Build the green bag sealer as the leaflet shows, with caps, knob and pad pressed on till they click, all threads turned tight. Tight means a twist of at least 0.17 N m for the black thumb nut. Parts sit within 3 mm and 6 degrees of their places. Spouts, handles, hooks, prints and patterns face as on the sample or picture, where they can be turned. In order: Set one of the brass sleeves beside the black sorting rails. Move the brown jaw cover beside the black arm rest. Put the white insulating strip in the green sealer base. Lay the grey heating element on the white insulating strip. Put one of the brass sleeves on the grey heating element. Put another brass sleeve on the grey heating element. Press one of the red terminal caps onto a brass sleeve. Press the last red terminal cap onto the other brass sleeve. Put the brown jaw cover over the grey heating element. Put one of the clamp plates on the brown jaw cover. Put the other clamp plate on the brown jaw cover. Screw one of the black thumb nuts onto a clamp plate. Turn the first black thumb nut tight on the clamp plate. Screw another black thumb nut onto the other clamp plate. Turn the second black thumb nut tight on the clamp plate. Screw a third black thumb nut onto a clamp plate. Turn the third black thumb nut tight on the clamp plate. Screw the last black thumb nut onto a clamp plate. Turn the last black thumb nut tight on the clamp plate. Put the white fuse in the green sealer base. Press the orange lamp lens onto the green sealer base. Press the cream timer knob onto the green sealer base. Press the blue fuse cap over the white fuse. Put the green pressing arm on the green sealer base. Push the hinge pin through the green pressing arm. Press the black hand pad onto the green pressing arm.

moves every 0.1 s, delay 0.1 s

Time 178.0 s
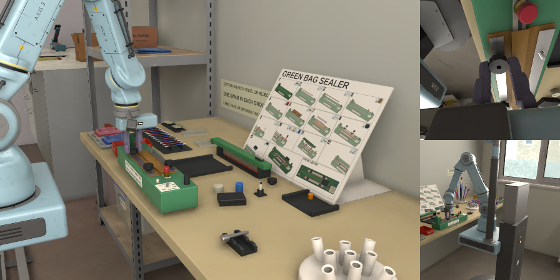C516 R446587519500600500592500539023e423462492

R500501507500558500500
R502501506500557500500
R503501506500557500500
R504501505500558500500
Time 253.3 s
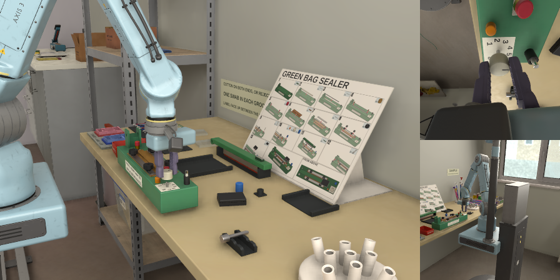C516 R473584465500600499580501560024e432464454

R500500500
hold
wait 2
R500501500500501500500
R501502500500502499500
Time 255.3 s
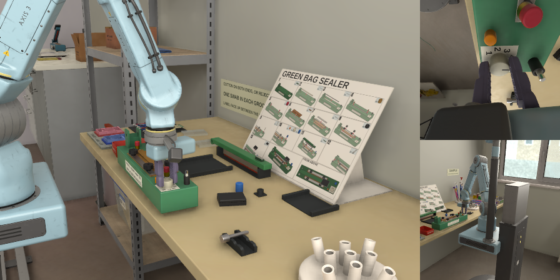C516 R473589465501600499581500559024e436466455

hold
hold
R500508500
R500505500
R500501500
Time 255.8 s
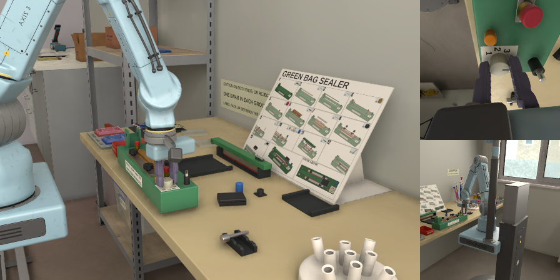C516 R473589465501600499581500559024e436466455

R500498500
hold
hold
R500498500500500501510
R500498500500500500506
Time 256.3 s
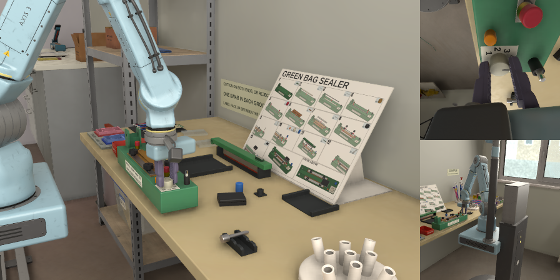C516 R473589465500600499581501559024e436466455

hold
hold
R501499500
R500498499
R499496499
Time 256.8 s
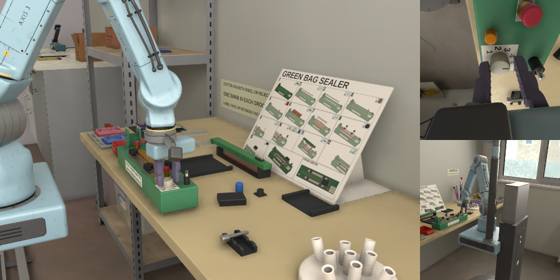C516 R473588465500600499581501559030e436466455

R498491499
R501486501500500501497
R511479507500501500500
R522476514500502500500
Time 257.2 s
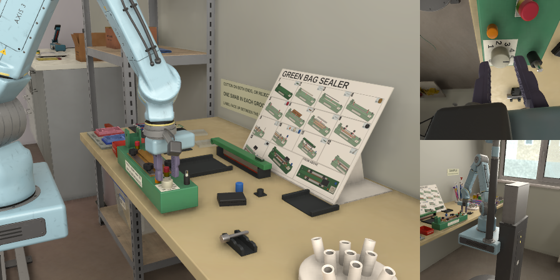C516 R473584465500600499581501559029e432464454

R531482520500502500500
R538491525500503500500
R541500527500503500500
R541505526500503500500
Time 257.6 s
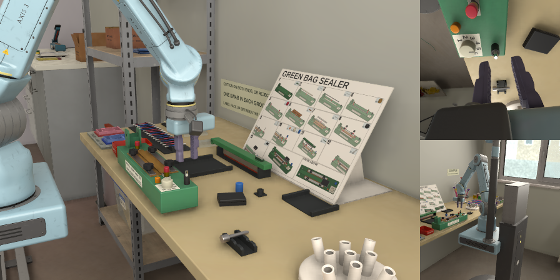C516 R484577471500600499582501557027e434465457

R540511526501503500500
R539515525501503500500
R536521523500503500500
R532525521500503499500
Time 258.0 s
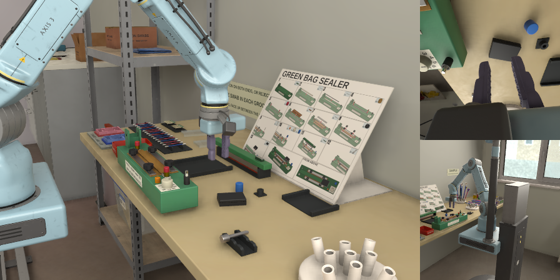C516 R502580483500600499585501553027e449474462

R524528515500503499500
R515527509500503499500
R507521505
R503514501
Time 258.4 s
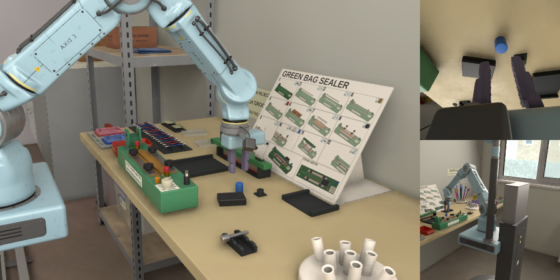C516 R515592491500600499587501548027e460486468

R500507499
hold
hold
hold
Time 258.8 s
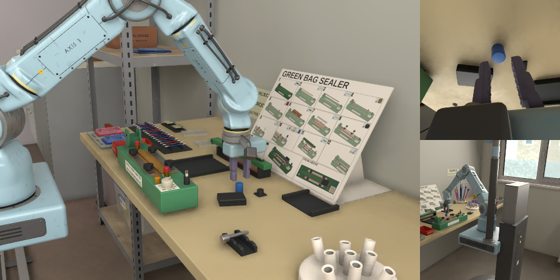C516 R516596491500600499588500548027e462488468

R501504500
R501508501
R500511501
R500511500
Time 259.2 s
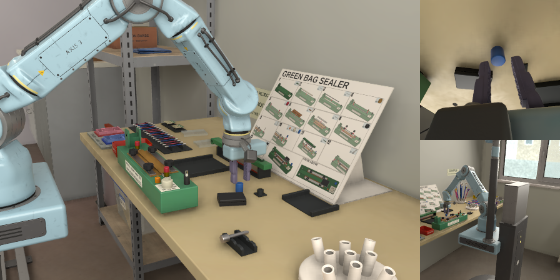C516 R516598492501600499588500548027e463489469

R500509500
R500506500500501500473
R501502500
R502500501
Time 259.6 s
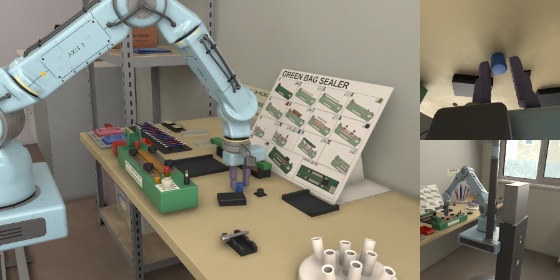C516 R516602492500600499588500548021e464491469

hold
hold
hold
R500493500
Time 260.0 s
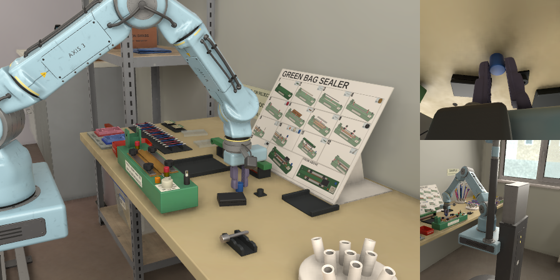C516 R516602492500600499588500547019e465492469

R499485499
R494474495
R488466491500501500500
R480463486500502500500
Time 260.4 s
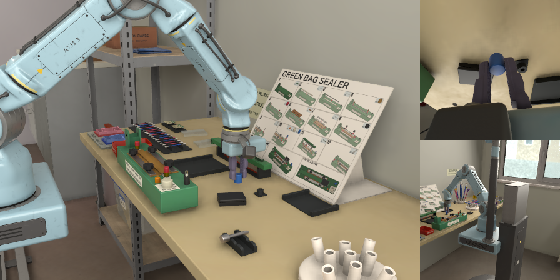C516 R514593491501600499588500547019e461487468

R473467481500503501500
R467472478
R465477476500502500500
R464483474500502500500
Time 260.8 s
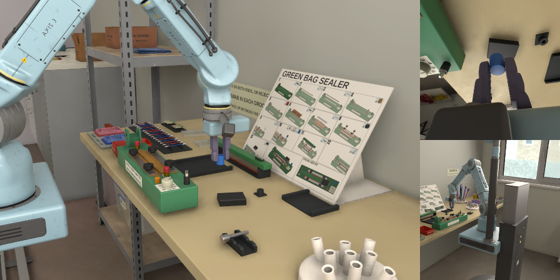C516 R502579482501600499590500544019e448474463

R464488474500502501500
R469496478500502501500
R475503483500502500500
R485508489500502500500
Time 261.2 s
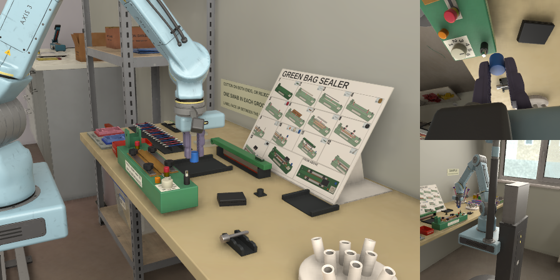C516 R487575472500600500591500541019e435465458

R494509496
R499507499
hold
R500500500
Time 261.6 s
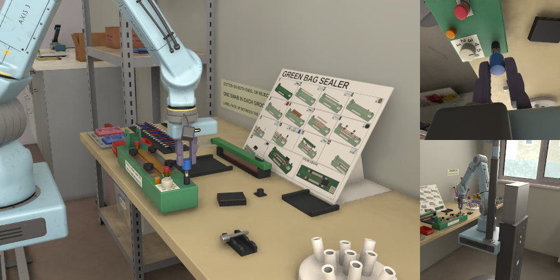C516 R484578470500600500592500540019e434464457

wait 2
R500501500
R500503500499500501500
R500504500
R500506501500500500500
R500509500
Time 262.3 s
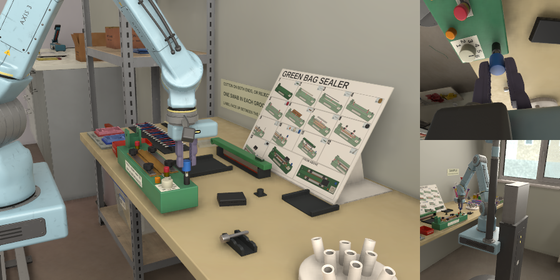C516 R484580470500600499592501540019e435465457

R500511500
R500509500
R500505500
hold
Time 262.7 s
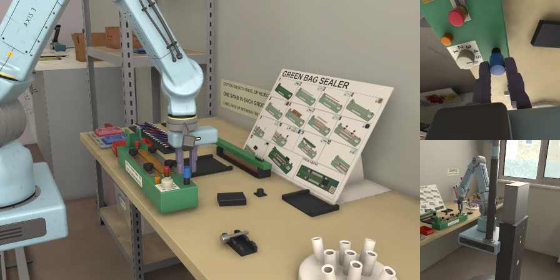C516 R484583470500600499592501540019e438467457

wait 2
R500503500
R500505500
R500506500
R500508500
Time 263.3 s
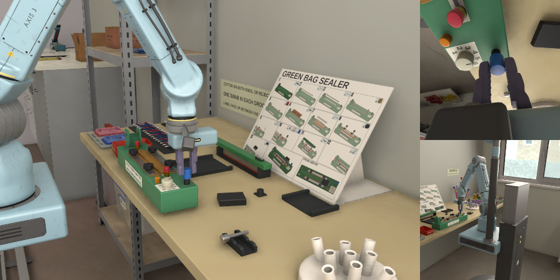C516 R484584470500600499592500540019e438467457

R500509500
R500510500
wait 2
R500508500
R500505500
R500501500
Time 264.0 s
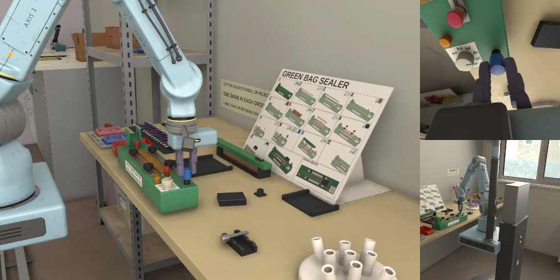C516 R484584470501600499592500540019e438467457

R500498500
hold
hold
R500497500500500500510
R500497500500500500505
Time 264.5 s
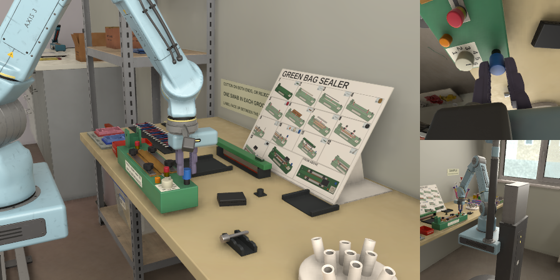C516 R484584470500600499592500540019e438467457

hold
hold
hold
R499499500
R499497500
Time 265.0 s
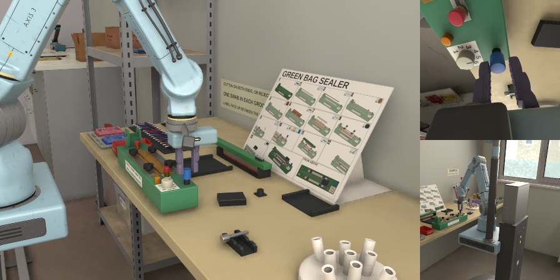C516 R484583470500600499592500540024e438467457

R499491500
R502485503500500500510
R510484517
R519488532500499500500
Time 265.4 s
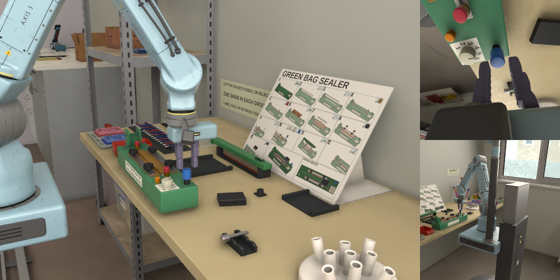C516 R484579470500600499592500540025e435465457

R525493541
R527497544500499500500
R528501545500499500500
R528503544500498500500
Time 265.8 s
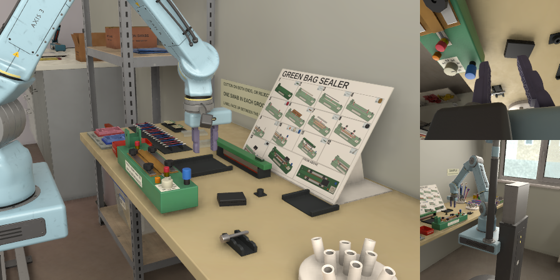C516 R495576487500600499591500541034e440468465

R528505544
R527506545
R527508544500499500500
R527509543500498500500
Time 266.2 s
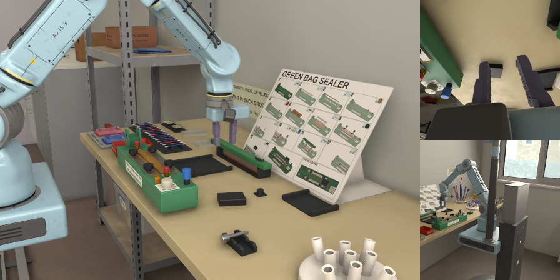C516 R507578507500600499590500543034e451477475

R527513543
R526515541501499499500
R522518534501499499500
R516518526
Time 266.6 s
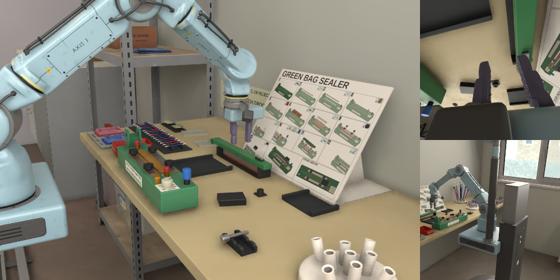C516 R517582523500600499589501545034e461490487

R510517516500499500500
R504513506
R501507501
hold
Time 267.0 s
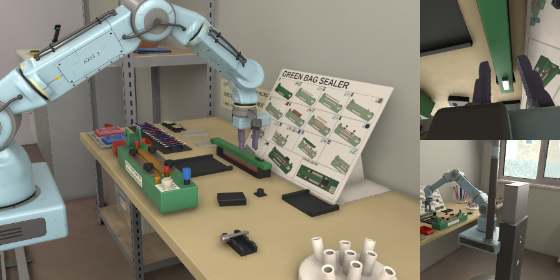C516 R524590533500600499589500546034e466499493

hold
hold
hold
R500504500
R500508500500499499500
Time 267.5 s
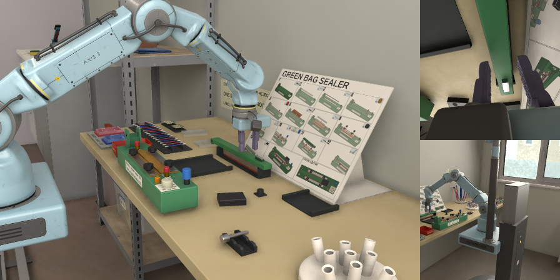C516 R524591533500600499589500546034e466499493

R500511500
R500511500
R500508500
R500504500
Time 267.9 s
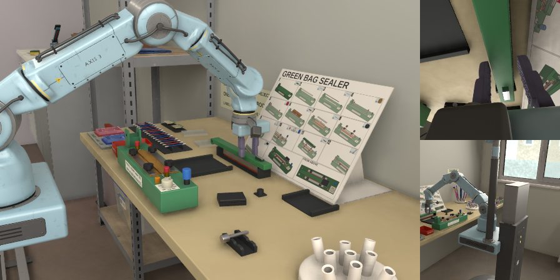C516 R524595533501600499588499547034e467501493

R500503500
R500503500500500500467
R501502500
hold
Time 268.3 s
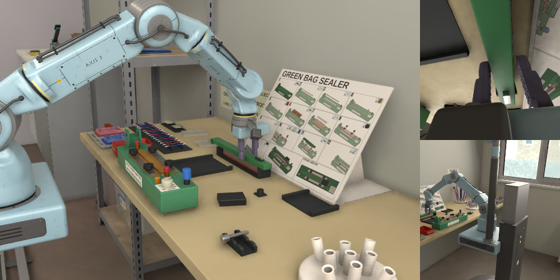C516 R524597533501600499588499547029e467502494

hold
R501500500
hold
hold
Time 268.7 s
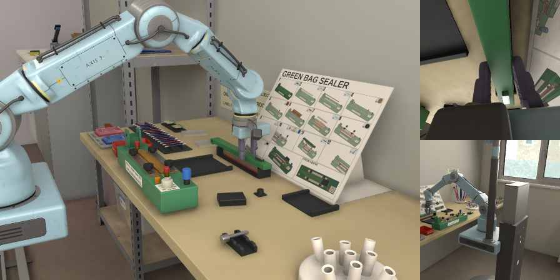C516 R524597533501600499588499547027e467503494

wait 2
R499493500
R497483499
R488472494
R478466487501501500500
